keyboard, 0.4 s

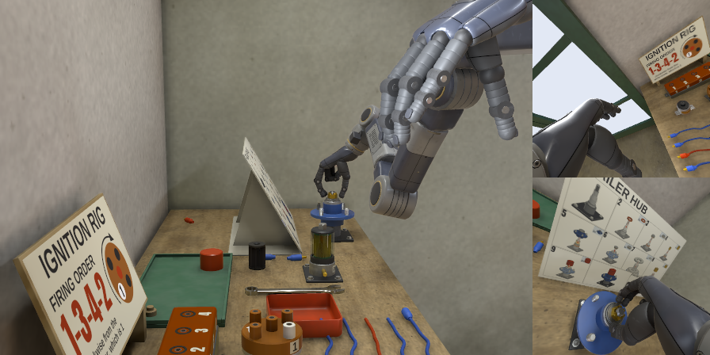R 187 330 1625, 0 100 1, -91 0 41, 36, tips 15 21 124, 24 72 126, 7 72 125, -10 40 66, -21 39 59. L 169 50 538, 0 100 0, 98 0 21, 96, tips 15 12 123, 21 -106 124, 4 -106 125, -13 -107 122, -28 -104 102. Base. Camera 461, 0 17 98, 100 0 0

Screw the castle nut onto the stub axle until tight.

R> f1
